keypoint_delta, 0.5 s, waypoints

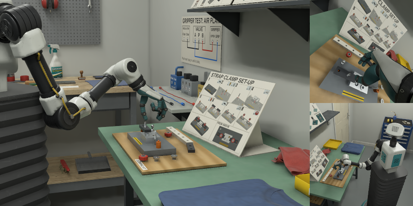R -9 365 1576, 0 100 0, 97 0 25, 38, tips 15 20 124, 24 73 125, 6 74 126, -10 40 66, -21 40 59. Base. Camera 481, 0 19 98, 100 0 0

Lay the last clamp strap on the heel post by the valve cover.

R642525410492501512505501487t500501500i500500500m500500500r500500499l500500499 B500500500
